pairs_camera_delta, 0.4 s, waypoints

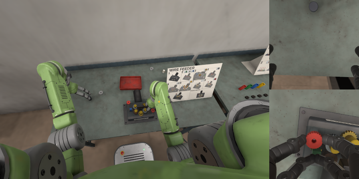R 123 131 748, 0 53 85, -95 27 -16, 19, tips 19 -17 146, 18 18 146, -18 5 145, -18 -4 146. L -368 50 683, 0 53 85, 99 -12 7, 126, tips 18 74 147, 18 -74 147, -18 -74 147, -18 74 147. Base. Head -8 58. Camera 830, 0 -53 -85

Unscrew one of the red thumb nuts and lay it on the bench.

R: position x=-10 y=+3 z=-3 rotation rx=-0.3 ry=-18.2 rz=-28.8 grip=-15 thumb thumb_x=+0 thumb_y=+35 thumb_z=-21 index index_x=+0 index_y=-47 index_z=-33 middle middle_x=+0 middle_y=-42 middle_z=-37 ring ring_x=+0 ring_y=+44 ring_z=-39 | L: position x=+0 y=+0 z=+0 rotation rx=+0.0 ry=+0.1 rz=+0.0 | base forward=+0 left=+0 turn_left=+0.0 | head pan=-0.1 tilt=-0.2
